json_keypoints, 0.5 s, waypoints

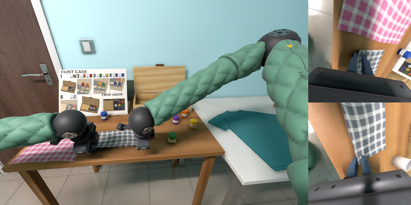R 576 -81 819, 43 -7 -90, 89 -15 43, 14. L 609 134 821, 43 -7 -90, 89 -14 43, 14. Base. Camera 149 -21 1244, 86 -22 -45, -24 -97 0
{"right": {"points": [524.4, -72.6, 927.3, 560.6, -78.9, 811.8, 590.6, -83.9, 826.5]}, "left": {"points": [557.4, 142.8, 928.9, 623.8, 132.0, 828.1, 593.9, 136.8, 813.5]}, "base": [0.0, 0.0, 0.000]}

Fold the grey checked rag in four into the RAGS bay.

{"right": {"points": [519.6, -66.3, 947.1, 550.4, -71.5, 829.8, 583.3, -78.7, 844.5]}, "left": {"points": [552.7, 164.6, 949.0, 620.4, 153.6, 848.8, 587.7, 158.8, 832.9]}, "base": [-0.1, -0.1, 0.000]}
